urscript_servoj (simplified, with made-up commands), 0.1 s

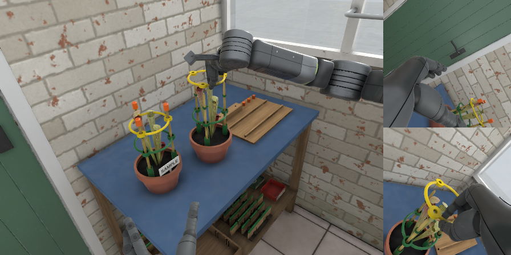R joints 88 6 -60 65 15 -100 73, 683 -97 337, 29 -13 -95, 77 -56 31, 0, tips 16 39 124, 16 55 125, 6 45 63, -10 43 56, -22 42 51. L joints 0 6 25 140 31 -50 84, 448 307 304, 81 -57 8, -58 -81 10, 96, tips 15 12 123, 21 -106 124, 4 -106 125, -13 -107 122, -28 -104 102. Torso joints 267. Base. Camera 192 446 679, 61 -55 -56, -71 -70 -9
right: servoj([1.5371, 0.1095, -1.0546, 1.1391, 0.2662, -1.7436, 1.2691])
right: rq_move(255)
right: set_thumb([0.016, 0.039, 0.124])
right: set_index([0.016, 0.055, 0.125])
right: set_middle([0.006, 0.045, 0.063])
right: set_ring([-0.010, 0.043, 0.056])
right: set_little([-0.022, 0.042, 0.051])
left: servoj([-0.0025, 0.1004, 0.4415, 2.4455, 0.5390, -0.8785, 1.4650])
left: rq_move(0)
left: set_thumb([0.015, 0.012, 0.123])
left: set_index([0.021, -0.106, 0.124])
left: set_middle([0.004, -0.106, 0.125])
left: set_ring([-0.013, -0.107, 0.122])
left: set_little([-0.028, -0.104, 0.102])
set_torso([0.267])
set_base([0.000, 0.000, 0.0000])

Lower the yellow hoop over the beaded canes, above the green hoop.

right: set_thumb([0.018, 0.048, 0.120])
right: set_index([0.017, 0.047, 0.123])
right: set_middle([0.006, 0.045, 0.062])
right: set_ring([-0.010, 0.044, 0.055])
